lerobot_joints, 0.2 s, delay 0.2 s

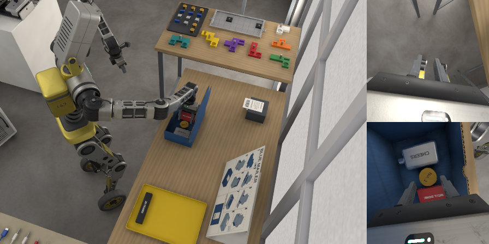R joints 79 24 -103 52 -91 89 -10, 515 -261 51, -26 -22 -94, -64 77 0, 61. L joints 110 43 -110 137 -94 76 -87, 322 133 202, 17 0 -98, 1 -100 0, 30. Torso joints 451. Base. Camera -71 -1172 1579, 30 48 -82, 87 -50 3
{"right_j1.pos": 78.9, "right_j2.pos": 24.4, "right_j3.pos": -103.5, "right_j4.pos": 52.2, "right_j5.pos": -90.7, "right_j6.pos": 89.2, "right_j7.pos": -10.4, "right_grip.pos": 56, "left_j1.pos": 110.4, "left_j2.pos": 43.4, "left_j3.pos": -110.0, "left_j4.pos": 137.1, "left_j5.pos": -94.4, "left_j6.pos": 75.6, "left_j7.pos": -86.6, "left_grip.pos": 27, "t1.pos": 451.1, "forward.pos": 0.0, "left.pos": 0.0, "turn_left.pos": 0.0}

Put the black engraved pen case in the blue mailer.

{"right_j1.pos": 87.0, "right_j2.pos": 22.5, "right_j3.pos": -103.9, "right_j4.pos": 51.6, "right_j5.pos": -86.3, "right_j6.pos": 96.1, "right_j7.pos": -10.8, "right_grip.pos": 56, "left_j1.pos": 110.5, "left_j2.pos": 43.4, "left_j3.pos": -109.9, "left_j4.pos": 137.1, "left_j5.pos": -94.2, "left_j6.pos": 75.7, "left_j7.pos": -86.6, "left_grip.pos": 27, "t1.pos": 450.1, "forward.pos": 0.1, "left.pos": 0.1, "turn_left.pos": 0.0}
